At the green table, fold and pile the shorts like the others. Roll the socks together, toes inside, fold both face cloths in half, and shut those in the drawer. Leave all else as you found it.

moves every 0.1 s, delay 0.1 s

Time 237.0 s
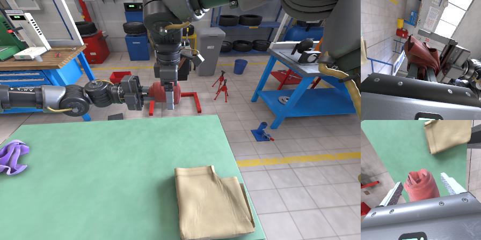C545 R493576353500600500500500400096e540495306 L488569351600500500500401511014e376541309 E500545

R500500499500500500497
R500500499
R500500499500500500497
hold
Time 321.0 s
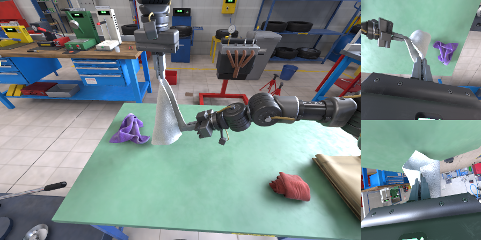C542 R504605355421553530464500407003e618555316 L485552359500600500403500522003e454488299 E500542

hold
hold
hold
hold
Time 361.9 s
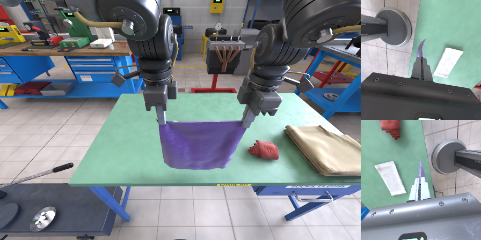C542 R550575328500600500500500400003e604493296 L488572328500600499500501600003e429491305 E500542

hold
hold
hold
hold
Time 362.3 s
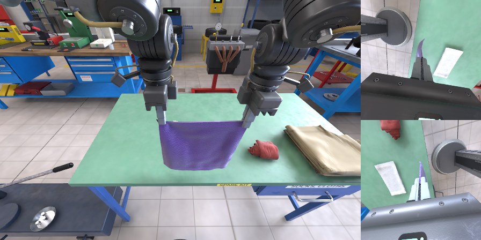C542 R550575328500600500500500400003e604493296 L488572328500600499500501600003e429491305 E500542

hold
hold
hold
hold
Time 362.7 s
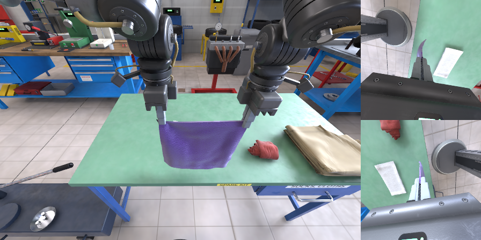C542 R550575328500600500500500400003e603493296 L488572328500600499500501600003e429491305 E500542

hold
hold
hold
hold
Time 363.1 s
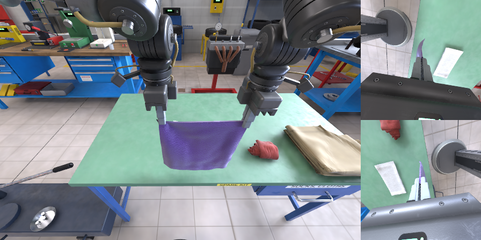C542 R550575328500600500500500400003e603493296 L488572328500600499500501600003e429491305 E500542

R500510504 L500510503
R499520508 L501520507
R499521512 L501521512500500501500
R499514513 L500514514
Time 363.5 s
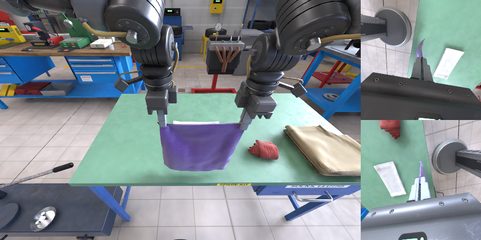C542 R550581330500600500500500400003e603496300 L488578330500600499500501600003e430495308 E500542

R500510512 L500509512
R500509511 L500509510
R500513515501500500500 L500513515502500500500
R500517521502500500500e493509511 L500518521
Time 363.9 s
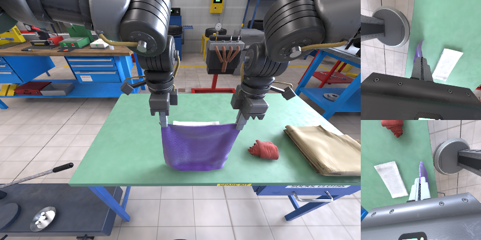C542 R549586336500600500500500400003e601500305 L488582336500600500500500600003e432498311 E500542

R500520524502500500500e493510512 L500521524502500500500
R500520524503500500500e493512512 L499520524503500500500
R500521524504500500500e494514513 L500521524505500500500
R500522525506500500500e495515513 L500522524506500499500
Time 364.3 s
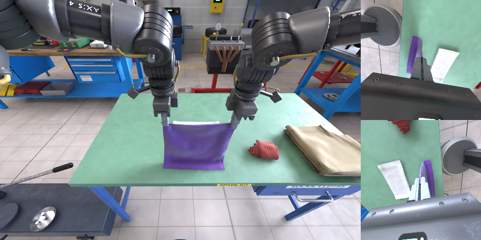C542 R549594346500600504500504400003e598504309 L488591345499600504500496600003e434503315 E500542

R500523527507500500500e495516513 L500523526506500499500
R500524528507500500500e495517513 L500524527506500500500
R500522527507501500500e495515511 L500522526507500500500
R500520525507500500500 L500519523507500500500
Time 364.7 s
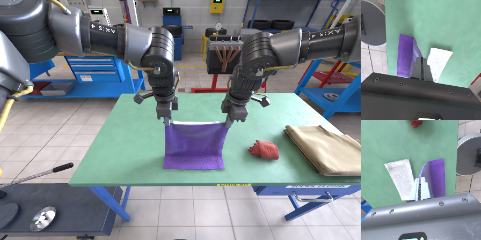C542 R549604357500599512500512401003e596511314 L488601356500599513500487599003e436510319 E500542

R500518523507500500500 L500518522507500500500
R499517522506500500500 L500518522506500500500
R500515520506500500500 L499515520506500500500
R500511517506500500500 L500512516506500500500
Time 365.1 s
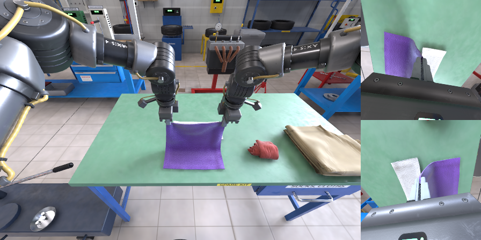C542 R549611366500598521500521402003e594517318 L488608365500598521500479598003e438516322 E500542

R500509514506500500500 L500509513505500500500
R500507512505500500500 L500508511505500500500
R500505508 L500505508
hold
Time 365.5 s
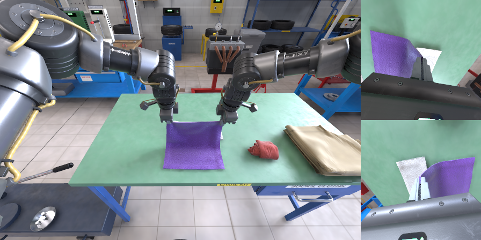C542 R549614371500596526500526404003e593520320 L488611370500596527500473596003e439518323 E500542

R500500500501500500500
R500499499
hold
hold
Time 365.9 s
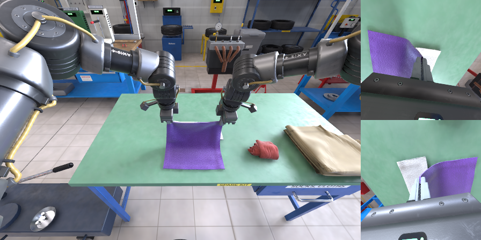C542 R549614371500596527500527404003e593520320 L488611370500596527500473596003e439518323 E500542

R500500500501500500500
L499500500
hold
hold
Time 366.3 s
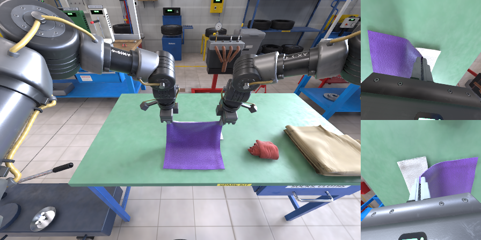C542 R549614371500596528500528404003e594520320 L487611370500596527500473596003e439518323 E500542

hold
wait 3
R498500489503501500500 L498503487503500500500e495495498
R496501478506501500500 L495507475506501500500e490493497
R495500471508501500500 L494509468508501500500e489493497
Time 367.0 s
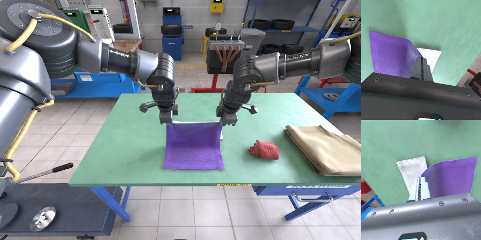C542 R549615367501595531499531405003e595519318 L487613365500595531501469595003e437517322 E500542

R495501472508501500500 L494509469508501500500
R497505476507501500500 L497510474507501500500
R499510480507500500500e498501501 L499512479507500500500
R500513482508500500500e496502503 L500513482507500500500
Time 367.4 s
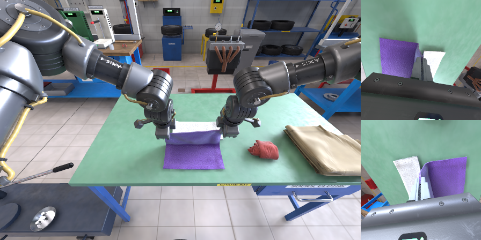C542 R547617357501591541499541409003e596519318 L485617355501591541501459591003e437516323 E500542

R500513482508500500500 L500513482508500500500
R500512482508500500500e493513508 L499511482508500500500
R500512482508500499500e492517510 L499512482508500500500
R500513484508500500500e487518511 L500513484507500500500
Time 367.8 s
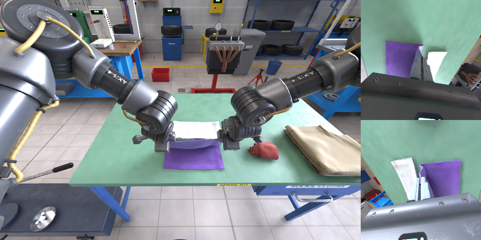C542 R547622350501586551499551414003e593523321 L485622347501586551501449586003e444519323 E500542

R500515486507500500500 L500515486507500500500
R500515487507500500500 L499515487507500500500
R500516487507500499500 L499516487507500500500
R499515487507500499500e456509511 L499515487506499500500
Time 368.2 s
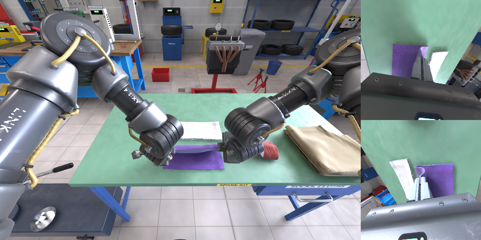C542 R547628344501580560499560420003e584529326 L485629342501580560501440580003e455525324 E500542

R499515488506500499500e449510509 L499515487506499500500
R500515489505500500500e452513507 L500516489505500500500
R500517490504501500500e453515506 L500517490504500501500
R501518491503501500500e451519503 L500518491503500501500
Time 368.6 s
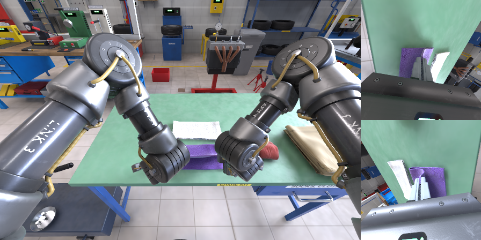C542 R547634340501576565499565424003e570533329 L485634337501576565501435576003e465530323 E500542

R500517492503500499500 L500517491503500500500
R500514494 L500514493
R499511496e488518502 L500511495
R500509497e500516503 L500509497
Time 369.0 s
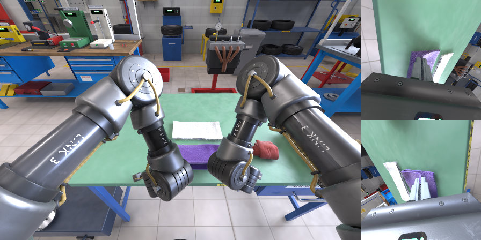C542 R547641336501574567500567426003e552543330 L485641334501574567501433574003e476540321 E500542

R501509497e499517502 L500509497
R500505499e497509501
L499502499
hold
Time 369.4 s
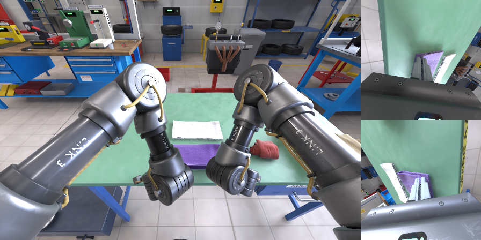C542 R547643336501574567499567426003e551547330 L485643333501574567501433574003e477542321 E500542

hold
hold
hold
hold
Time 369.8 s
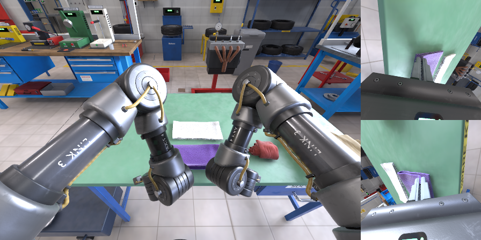C542 R547643336501574567499567426003e551547330 L485644333501574567501433574003e477542321 E500542

R501499500
hold
hold
hold
R500500498498500500500 L500500498498500500500
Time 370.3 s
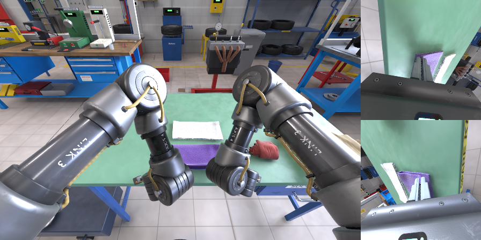C542 R547643335501574567499567426003e551547330 L485643333501574567501433574003e477542321 E500542

R500499497496500501510e519490501 L500500496496500500507
R500499497497500501507e511488500 L500499497
R499498498498500500514e503491499 L500498498498500500516
R499498498e500494499 L499498499
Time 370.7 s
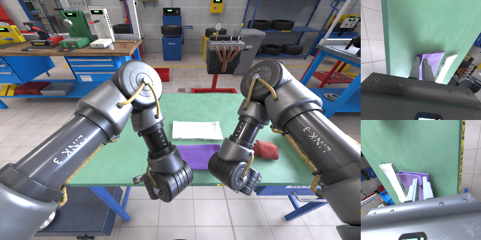C542 R547643335501577564499564423013e555543330 L485643332501577564501436577017e474541322 E500542

R500497499499500500517 L499497499499500500509
R500498499 L500498499
R500498498499500500500 L501497498499500500500
R500496493496500500500 L501495493496500500500
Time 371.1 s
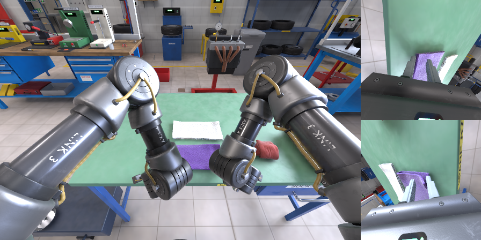C542 R547642334501578563499563422028e556541330 L485642332501578563501437578028e473539322 E500542

R500493488492500500500 L500493488492500500500
R500491485490500501500 L499492485490500500500
R500490485490500501500 L499491485490500500500
R500487489489500500500 L499487489489500500500
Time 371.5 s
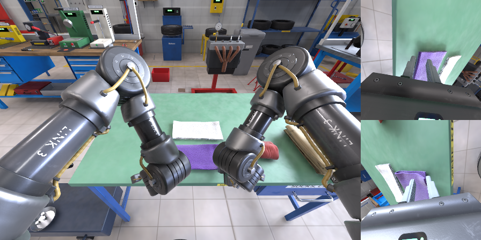C542 R547639329501584554498554416028e568535329 L485639327501584554501446584028e466533324 E500542

R500483493487500500500 L499482494487500500500
R499479496486500500500 L500479496486500500500e459474501
R500479496487500501504 L498479496487500500500
R506478496489500501500 L484476495488500500500
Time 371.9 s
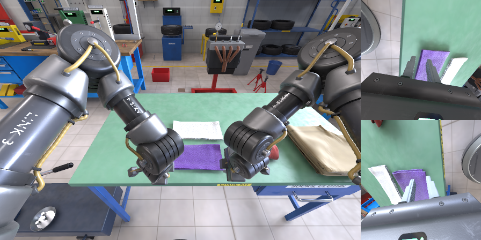C542 R547632327501592538499538408028e585525324 L485632324500592539501461592028e450523324 E500542

R512477495491500500507 L467473493489500500500
R515475496492499500500 L458471492490500500500
R515475495493499500504 L456471492490499500500
R517476495493500500500e530480477 L457472492490499500500e436478478
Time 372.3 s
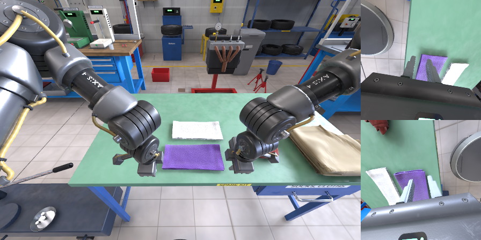C542 R552622325500596526499526404039e601516315 L472621321501597524501476597028e424514320 E500542

R517477495493500500503e526481477 L458472492490499501500
R517476496492500500500 L457471492490499501500
R516476496493499500503 L457471492490499500500
R516476495493499500500 L457471493490500500500
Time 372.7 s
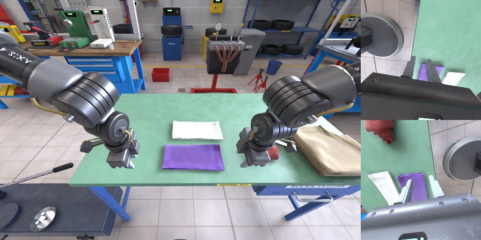C542 R559612323500599516499516401045e611510306 L454609318500599510500490599028e399506308 E500542

R514477495493500500500 L460473493491500501500
R510485497 L475483495494500501500
R504495499498500500500 L491494498
hold
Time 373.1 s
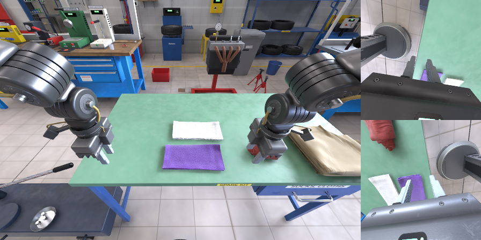C542 R564605322499600509500509400045e617507300 L441600316501600500500500600028e387505299 E500542

hold
hold
hold
hold
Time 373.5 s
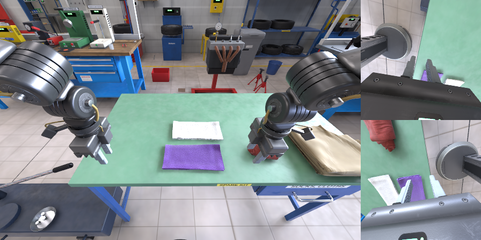C542 R564605321500600508500508400045e616507300 L441600315500600500500500600028e387505299 E500542

R500500499
hold
hold
hold
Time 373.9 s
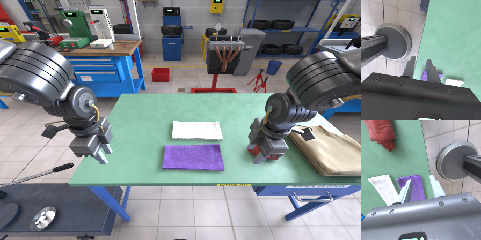C542 R564605321500600508500508400045e616507300 L441600316500600500500500600028e387505299 E500542

B500500499
B504500490
B511500474
L501500502 B519499456
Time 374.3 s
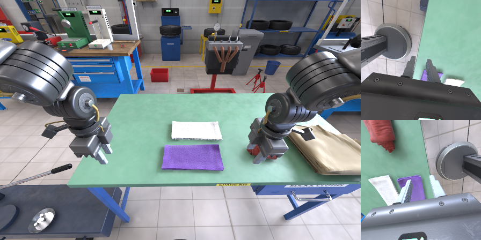C542 R564604321500600509500509400045e617507301 L441600316500600500500500600028e387505300 E500542

B525499442
R503502502 L503500503 B529498435
L502500501 B529498435
B527499440
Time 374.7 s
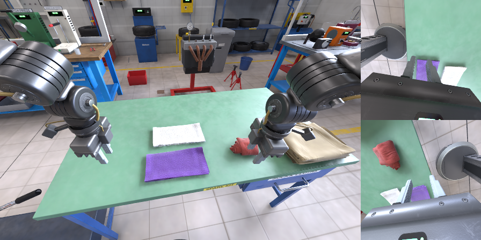C542 R564605321500600508500508400045e617507299 L441600316500600500500500600028e387505299 E500542

B521499453
B514500467
R498499499 B506500485
L498499497
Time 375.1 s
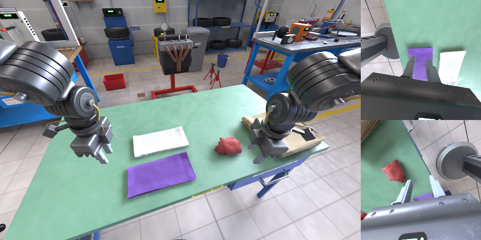C542 R564605321499600508500508400045e616507299 L441600316500600499500501600028e387505299 E500542

hold
hold
R500500501
hold
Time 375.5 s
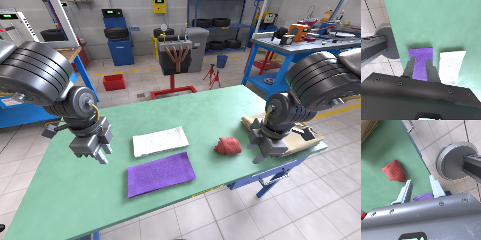C542 R564605321500600508500508400045e617507300 L441600316500600500500500600028e387505299 E500542

hold
hold
hold
E492504
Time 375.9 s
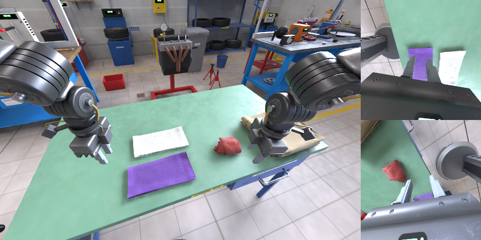C542 R564605321500600508500508400045e616507300 L441600316500600500500500600028e387505299 E500542

E468513
E436526
E408537
E399541
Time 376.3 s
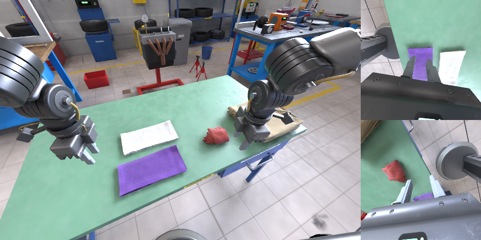C547 R544603333498600508520508402045e600506323 L425599302500600500480500598028e375503275 E488547

E411536
E441523
hold
hold
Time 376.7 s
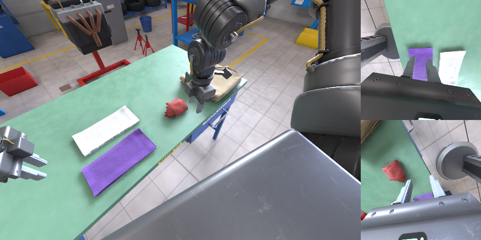C554 R512601343496600507549508413045e568503350 L407597277500600500451500587028e368501237 E471554

hold
hold
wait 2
R516506510501497501500
R531513521503494502500e544529507
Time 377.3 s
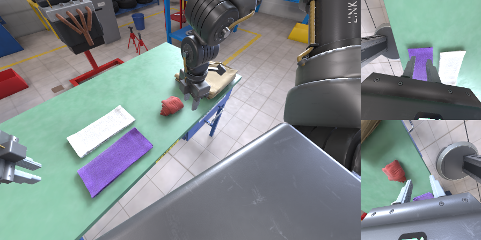C554 R511601343495600507551509414045e569505351 L407597276500600500450500587028e368501235 E470554

R541517527503493503500
R541517527503493503497
R540516526504493502500
R538515525504493502500
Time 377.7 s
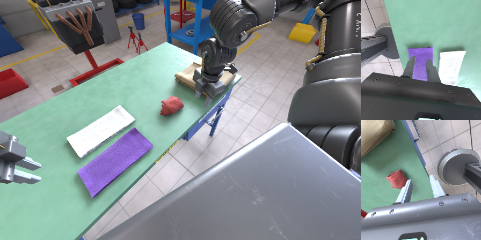C554 R526608353490599510558514420042e592519351 L407596276500600500450500587028e368501234 E470554

R538515525504493502500
R538516526504493502500
R539516526504493502500
R539516526504493502500
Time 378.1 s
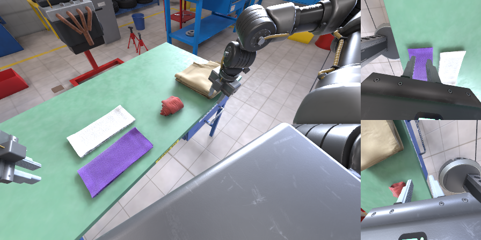C554 R542615365486598514566520427042e612533344 L407597276500600500450500587028e368501235 E470554

R538515526504493502500
R536517524504493503497
R525526516506496506500
R514538509509498509500
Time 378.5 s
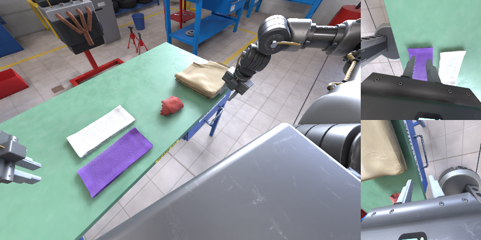C554 R558622375480596518571527435042e626546334 L407597276500600500450500587028e368501235 E470554

R507543504510500511500
R505543502510500511500
R505542502511500511500
R505543503511500511500e511511484
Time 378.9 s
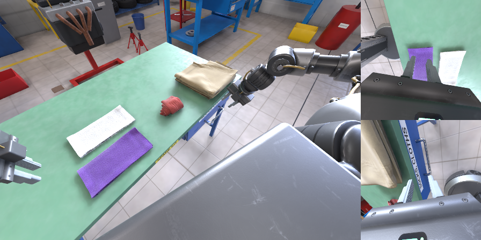C554 R561639377467590529567545440039e634556323 L407596276500600500450500587028e368501235 E470554

R506543503510500512500e505506494
R506542503510500512497e497505505
R506542503511500512500e489509516
R505539502510500511500e482514522
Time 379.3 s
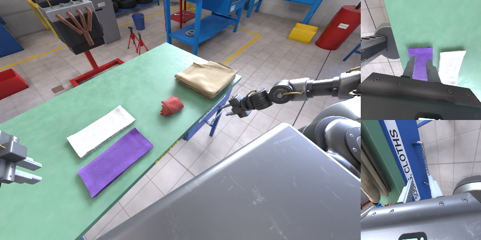C554 R564657378454578542558562448039e633559325 L407597276500600500450500587028e368501235 E470554

R502525500506500507500e491517510 Le500500501
hold
R499504499
hold
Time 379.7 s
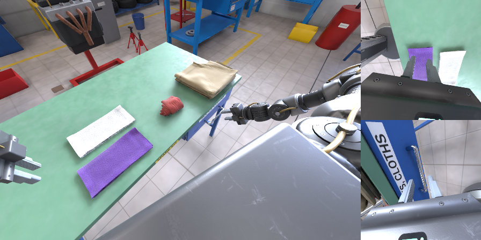C554 R565666378448571547553570452036e630563327 L407597276500600500450500587028e368501235 E470554

hold
hold
hold
hold
R494508505
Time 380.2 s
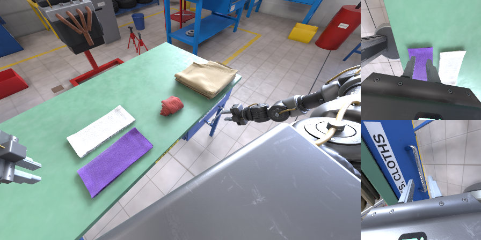C554 R565666378447571547553570452036e630563327 L407597276500600500450500587028e368501235 E470554

R488516510
R484520513
R485520513
R485520513
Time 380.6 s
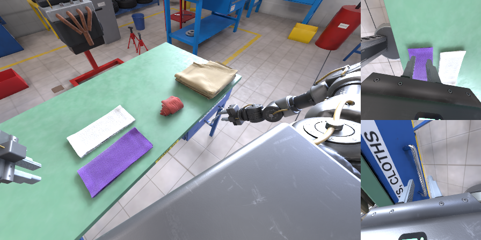C554 R561672383447571547553570452036e624569334 L407597276500600500450500587028e368501235 E470554

R486518512501500500500
R491511507
R496504503
hold
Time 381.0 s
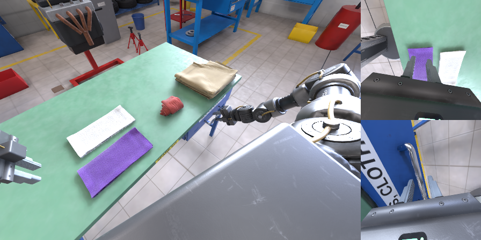C554 R556678387447571547552571453036e619574337 L407597276500600500450500587028e368501235 E470554

R500500499500500500464
hold
R500500500
hold
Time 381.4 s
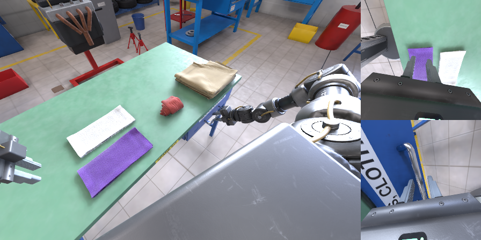C554 R556678387447570547552571453027e619574338 L407597276500600500450500587028e368501235 E470554

hold
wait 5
R502500498
R504500497
R506500496
